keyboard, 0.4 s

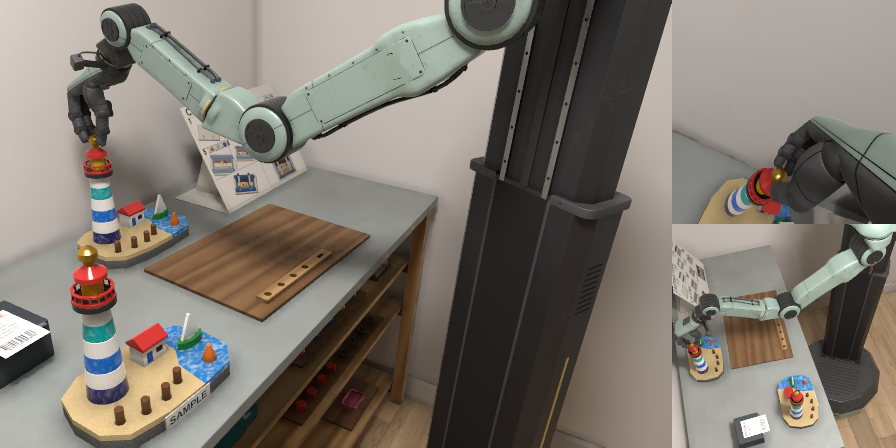R -484 360 1123, 0 100 0, -79 0 61, 19, tips 19 35 149, 31 74 150, 8 73 150, -13 48 80. Base. Camera 634, 3 43 90, 100 -6 0

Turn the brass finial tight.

> e1 x18 thumb 1 24 -7 index -2 -12 -4 middle -1 -11 -4 ring 0 0 -6
